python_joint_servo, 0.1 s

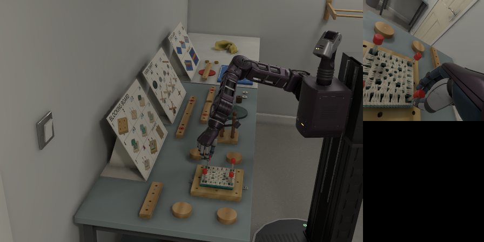R joints 108 5 -117 84 86 -37 43, 536 139 94, 0 0 -100, 71 70 0, 13, tips 12 25 105, 20 50 106, 5 51 106, -8 34 55, -18 33 50. Torso joints 564. Base. Camera 810 1619 991, -10 -89 -44, -100 10 3
arm.servo_j([1.886, 0.081, -2.038, 1.466, 1.497, -0.648, 0.751])
arm.gripper.move(0.013)
arm.move_thumb(0.012, 0.025, 0.105)
arm.move_index(0.020, 0.050, 0.106)
arm.move_middle(0.005, 0.051, 0.106)
arm.move_ring(-0.008, 0.034, 0.055)
arm.move_little(-0.018, 0.033, 0.050)
torso.move(0.564)
base.move(0.000, 0.000, 0.000)

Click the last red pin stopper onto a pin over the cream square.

arm.gripper.move(0.000)
arm.move_thumb(0.013, 0.032, 0.103)
arm.move_index(0.020, 0.049, 0.105)
arm.move_middle(0.005, 0.049, 0.105)
arm.move_ring(-0.008, 0.034, 0.053)
arm.move_little(-0.018, 0.033, 0.048)
